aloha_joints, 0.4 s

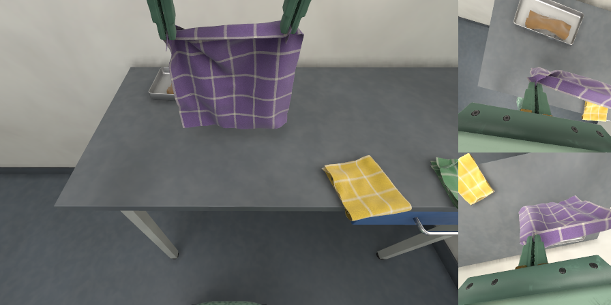R joints 114 24 -71 89 141 -134 -67, 528 -99 1190, 26 6 -96, -4 100 5, 3. L joints 124 23 -85 88 144 -128 114, 520 99 1184, 25 6 -97, 4 -100 -5, 3. Torso joints 297. Base. Head 0 52. Camera 158 -1 1325, 61 0 -79, 0 -100 0
[2.160, 0.400, -1.489, 1.544, 2.508, -2.228, 1.985, 0.03, 1.995, 0.421, -1.240, 1.546, 2.467, -2.345, -1.164, 0.03, 0.297, 0.000, 0.000, 0.000, -0.002, 0.908]

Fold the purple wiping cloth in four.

[2.161, 0.400, -1.490, 1.545, 2.508, -2.229, 1.986, 0.05, 1.995, 0.421, -1.240, 1.546, 2.468, -2.346, -1.163, 0.05, 0.297, 0.000, 0.000, 0.000, -0.001, 0.908]
